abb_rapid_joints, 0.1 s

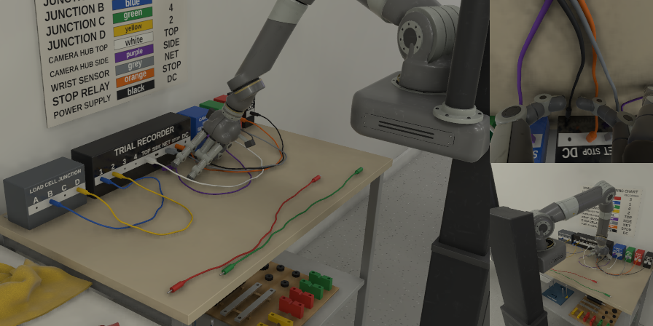R joints 27 67 23 98 -127 11 6, 696 -52 6, 42 9 -91, -6 100 7, 15, tips 0 -20 157, 30 124 157, 0 18 160, -30 124 157. Torso joints 945. Base. Camera -388 1323 761, 52 -76 -40, -82 -58 3
MoveAbsJ [27.2,67.2,23.1,97.9,-126.9,10.7,5.7], vmax, fine, tool0;
g_MoveTo 15.3;
Set_thumb [0.0,-20.5,157.2];
Set_index [30.3,124.5,157.0];
Set_middle [0.0,18.1,160.2];
Set_ring [-30.3,124.4,157.3];
Set_torso [945.0];
Set_base [0.0,0.0,0.0];

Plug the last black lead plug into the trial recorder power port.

MoveAbsJ [27.3,67.5,23.2,97.6,-127.1,10.7,5.7], vmax, fine, tool0;
g_MoveTo 15.0;
Set_thumb [0.0,-19.2,157.8];
Set_index [30.3,124.3,157.3];
Set_middle [0.0,16.6,160.2];
Set_ring [-30.3,124.3,157.4];
Set_base [-0.1,0.0,0.0];
